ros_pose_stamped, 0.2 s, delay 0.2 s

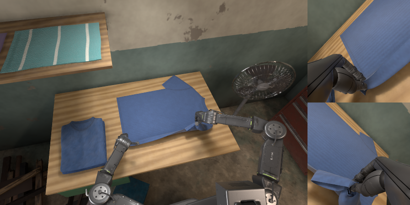R 573 -159 149, -8 0 -100, 100 -4 -8, 0, tips 13 33 105, 19 43 106, 3 42 105, -10 38 103, -24 40 92. L 583 315 59, -9 1 -100, -100 4 9, 0, tips 13 -31 106, 19 -42 106, 5 -43 106, -10 -38 103, -24 -40 92. Base. Camera 80 292 1202, 55 -17 -82, -26 -97 2
right_pose: {position: {x: 0.5735, y: -0.1585, z: 0.1494}, orientation: {x: -0.719, y: -0.693, z: 0.028, w: 0.029}}
right_gripper: {position: 0.0000}
right_thumb: {thumb_x: 0.0127, thumb_y: 0.0331, thumb_z: 0.1051}
right_index: {index_x: 0.0190, index_y: 0.0431, index_z: 0.1058}
right_middle: {middle_x: 0.0032, middle_y: 0.0421, middle_z: 0.1050}
right_ring: {ring_x: -0.0104, ring_y: 0.0383, ring_z: 0.1026}
right_little: {little_x: -0.0236, little_y: 0.0397, little_z: 0.0921}
left_pose: {position: {x: 0.5832, y: 0.3150, z: 0.0587}, orientation: {x: 0.694, y: -0.719, z: -0.032, w: 0.029}}
left_gripper: {position: 0.0000}
left_thumb: {thumb_x: 0.0134, thumb_y: -0.0311, thumb_z: 0.1058}
left_index: {index_x: 0.0186, index_y: -0.0422, index_z: 0.1056}
left_middle: {middle_x: 0.0052, middle_y: -0.0427, middle_z: 0.1057}
left_ring: {ring_x: -0.0104, ring_y: -0.0384, ring_z: 0.1026}
left_little: {little_x: -0.0236, little_y: -0.0398, little_z: 0.0916}
base: {forward: 0.0000, left: 0.0000, turn_left: 0.000}

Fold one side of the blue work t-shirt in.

right_pose: {position: {x: 0.5765, y: -0.1586, z: 0.1476}, orientation: {x: -0.719, y: -0.693, z: 0.028, w: 0.030}}
right_gripper: {position: 0.0001}
right_thumb: {thumb_x: 0.0167, thumb_y: 0.0663, thumb_z: 0.0868}
right_index: {index_x: 0.0149, index_y: 0.0228, index_z: 0.0953}
right_middle: {middle_x: 0.0041, middle_y: 0.0336, middle_z: 0.1002}
right_little: {little_x: -0.0235, little_y: 0.0402, little_z: 0.0921}
left_pose: {position: {x: 0.5859, y: 0.3149, z: 0.0568}, orientation: {x: 0.694, y: -0.719, z: -0.032, w: 0.029}}
left_thumb: {thumb_x: 0.0166, thumb_y: -0.0669, thumb_z: 0.0862}
left_index: {index_x: 0.0151, index_y: -0.0233, index_z: 0.0958}
left_middle: {middle_x: 0.0043, middle_y: -0.0332, middle_z: 0.1005}
left_ring: {ring_x: -0.0104, ring_y: -0.0386, ring_z: 0.1025}
left_little: {little_x: -0.0235, little_y: -0.0398, little_z: 0.0916}
base: {forward: 0.0537, left: -0.0016, turn_left: 0.000}
